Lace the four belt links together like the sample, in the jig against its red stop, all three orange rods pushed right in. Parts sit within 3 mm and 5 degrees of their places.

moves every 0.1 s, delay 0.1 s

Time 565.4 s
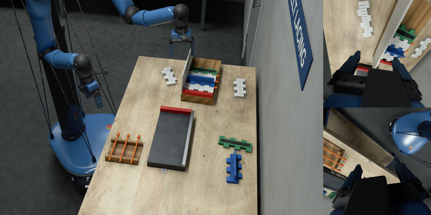C543 R418796573512599499438508578094e357762628 L523774639505600494600494496094e458743685

hold
R501498496499502499500
R503495489497504497500
R507490477495509494500
R510486464492514492491
R512483452490518490500
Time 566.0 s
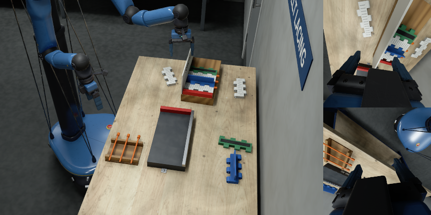C543 R420793566517598492447516583088e358763627 L523774639505600494600494496094e458743685

R514480444490521489489
R515480440491522489500
R515482439492522490488
R515484440495522491500
R515486440498522491488
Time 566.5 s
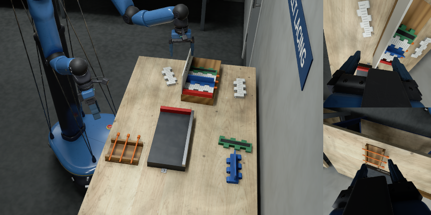C543 R428783535527590467488537592061e368763615 L524774639505600494600494496094e458743685

R514488440501523491500
R514491441504523492492
R514493441507523492500
R514495441508524491496
R515498441509525490500
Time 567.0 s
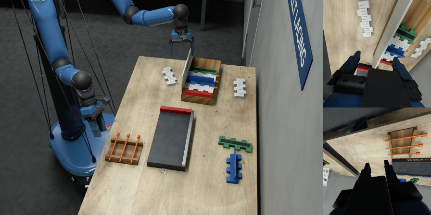C543 R436778502526589462534528590037e382757591 L524775639505600494600494496094e458743685

R515500442510525490500
R514501446509524490500
R512502452508521490500
R509502464506516491500
R507501476503511494500
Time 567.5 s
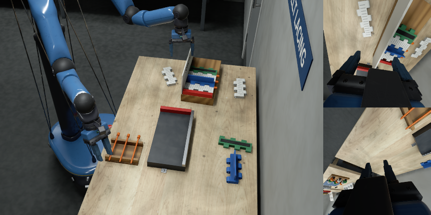C543 R443779472527590466572505569037e392740565 L524775639505600494600494496094e458743685

R504501488501507497500
R501500496
R500500500
hold
hold
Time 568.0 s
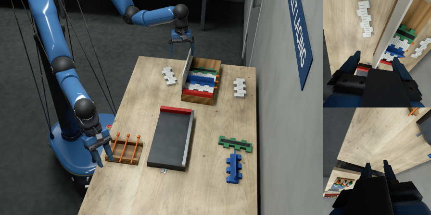C543 R445779468527590466578500563037e394735560 L524775639505600494600494496094e458743685

B501501503
B502505511
B504510523
B506516534
B507520545
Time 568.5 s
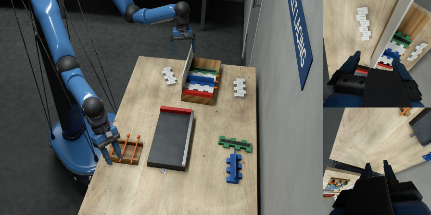C543 R456780473529590467575500567037e400735562 L527774647506600495600494501094e460743689

B508524554
R502498503500500500500 B510528561
B511531567
L499499501 B511532572
B510533576
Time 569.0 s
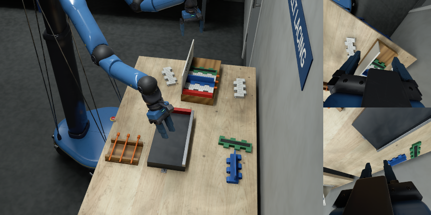C543 R511780510536590475558500582037e433735582 L540775696507600496597494523094e465743719

B511535577
B511535578
B511534575
B510532571
B510529566
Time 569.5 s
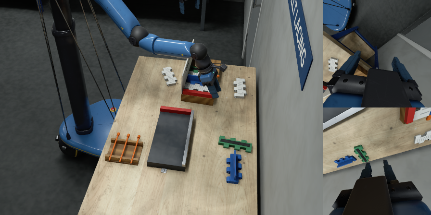C543 R566779574542590486531500595037e470735619 L540775760508600498586495550094e461743760

B509526560
B508522551
B507518542
B505514532
B504509521
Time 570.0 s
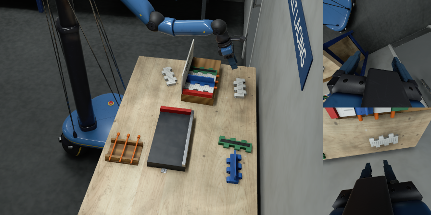C543 R591779625544590494512500599037e490735653 L528775802508600499574495567094e450743788

B502504509
hold
hold
R500502498 L500500498
R500506500e500506500 L500506500e500506500
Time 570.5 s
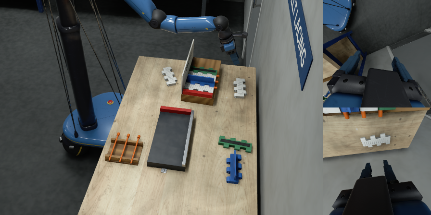C543 R593780631544590496509500600037e492735659 L526774807508600500573494568094e448743793

R500512502e500514500 L499514502e500515500
R500519502e500520500 L499521502e499521500
R500525501e500522501 L500525501e499522500
R500525500e499522501 L501525500e499522500
R500522499e500521500 L500522499e500521500
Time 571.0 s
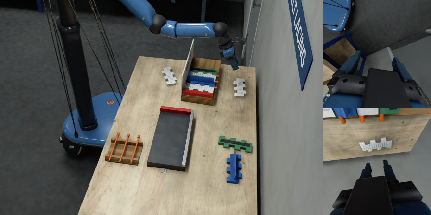C543 R593790631544590496509500600037e492743659 L526785807508600499573495568094e448751793

R500520499e500520500 L500519499e500521500
R499519500e500521500 L499519500e500521500
R499519500e500521500 L499520501e500521500
R500519500e500521500 L500519501e500520500
R500515500e501520500 L500514500e502519500
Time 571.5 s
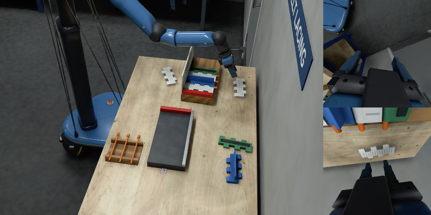C543 R593801631544590496509500600037e492754659 L526796807508600500573494568094e447763792

R500507500e500512500 L500507499e502512500
hold
hold
hold
hold
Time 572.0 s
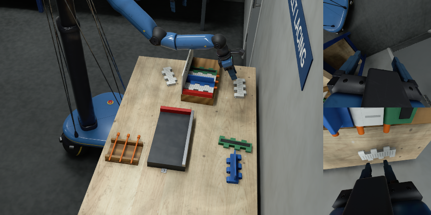C543 R593804631544590496509500600037e492760659 L526799807508600500573494568094e448768793

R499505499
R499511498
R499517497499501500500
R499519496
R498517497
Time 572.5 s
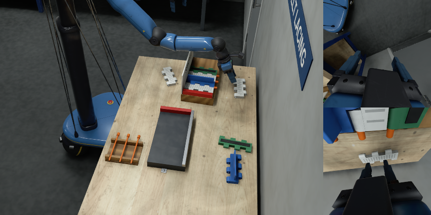C543 R593810630544590495510501599037e492760659 L526799807508600500573494568094e448768793

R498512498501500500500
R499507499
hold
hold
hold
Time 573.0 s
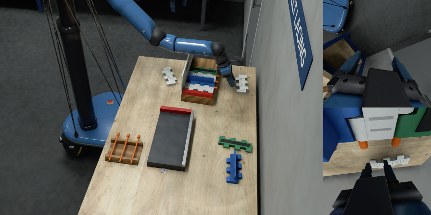C543 R593814629544590496510500599037e492760659 L526799807508600500573494568094e448768793

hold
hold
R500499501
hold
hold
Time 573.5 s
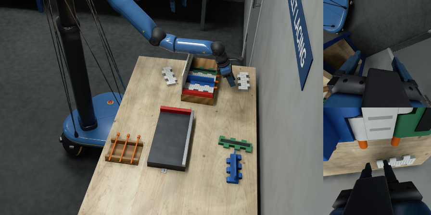C543 R593814629544590495510500599037e492760659 L526799807508600500573494568094e448768793

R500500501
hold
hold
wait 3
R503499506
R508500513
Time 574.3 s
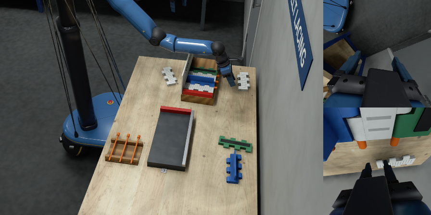C543 R593814630544590495510500599037e492760659 L526799807508600500573494568094e448768793

R513501523
R517504529500499500500
R517511525
R514517516
R509519507
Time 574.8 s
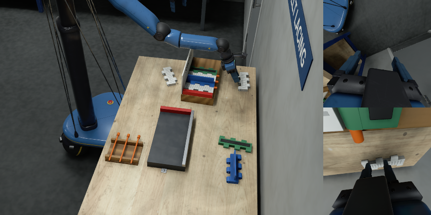C543 R601818642544590496509500600037e497756663 L526799807508600500573494568094e448768793

R506517502500500500494
R503511499
R501506500
hold
R499503500
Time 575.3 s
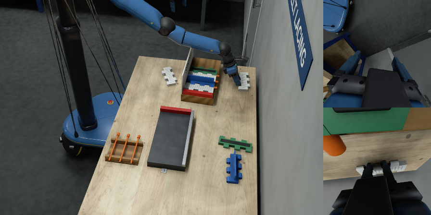C543 R603824643544590496509500600031e503748663 L526799807508600500573494568094e448768792

hold
hold
hold
hold
R499499500500500500483
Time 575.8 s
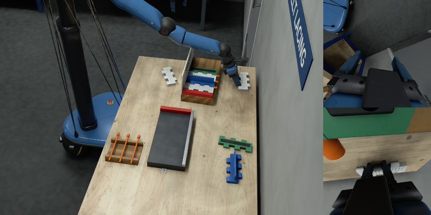C543 R603825643544590496509500600031e504747663 L526799807508600500573494568094e448768793

hold
hold
hold
hold
hold
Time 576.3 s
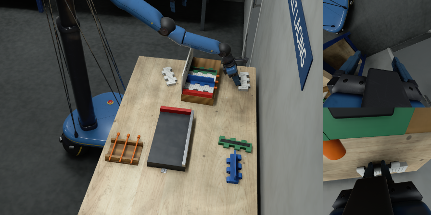C543 R603825643543590496509500600024e503748663 L526799807508600500573494568094e448768793

R500499500
R500495500
R500490500
R497482503500498500500
R493473506500496500500
R485467512500492499500
